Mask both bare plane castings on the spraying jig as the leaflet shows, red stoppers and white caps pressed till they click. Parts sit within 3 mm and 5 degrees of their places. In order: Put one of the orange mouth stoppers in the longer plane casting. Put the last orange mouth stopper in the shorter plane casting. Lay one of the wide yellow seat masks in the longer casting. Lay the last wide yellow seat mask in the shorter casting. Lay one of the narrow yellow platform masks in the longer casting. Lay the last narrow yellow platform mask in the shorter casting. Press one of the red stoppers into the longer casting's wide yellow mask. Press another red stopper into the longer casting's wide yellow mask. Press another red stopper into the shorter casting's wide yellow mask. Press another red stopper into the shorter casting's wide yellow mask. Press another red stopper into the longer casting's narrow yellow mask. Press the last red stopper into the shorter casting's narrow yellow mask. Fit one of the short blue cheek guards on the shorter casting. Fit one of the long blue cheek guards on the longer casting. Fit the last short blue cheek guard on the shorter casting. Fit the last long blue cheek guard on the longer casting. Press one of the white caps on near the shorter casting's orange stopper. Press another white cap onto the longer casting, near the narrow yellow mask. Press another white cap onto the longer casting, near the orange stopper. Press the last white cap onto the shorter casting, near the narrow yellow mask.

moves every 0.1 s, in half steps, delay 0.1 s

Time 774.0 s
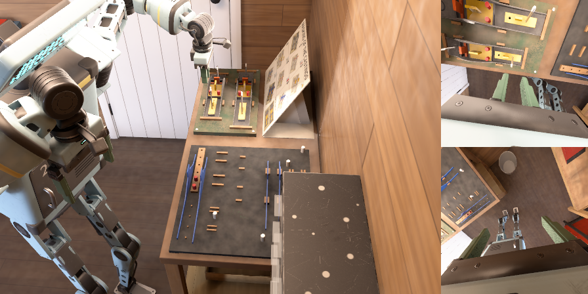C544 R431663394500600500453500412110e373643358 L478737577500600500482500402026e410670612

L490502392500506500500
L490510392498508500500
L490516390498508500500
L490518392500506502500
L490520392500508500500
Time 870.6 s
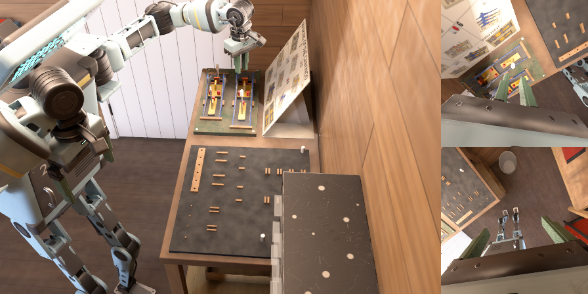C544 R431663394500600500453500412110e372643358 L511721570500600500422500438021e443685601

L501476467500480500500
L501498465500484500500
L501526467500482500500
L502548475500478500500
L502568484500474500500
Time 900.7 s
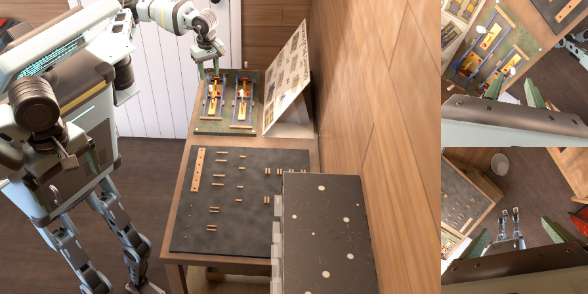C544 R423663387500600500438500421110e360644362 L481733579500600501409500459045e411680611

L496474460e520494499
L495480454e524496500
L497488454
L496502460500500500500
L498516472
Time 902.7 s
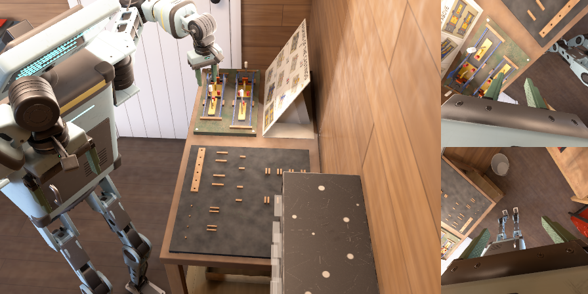C544 R424663387500600500438500421110e360644362 L480730564500600501409500459045e419679611

done
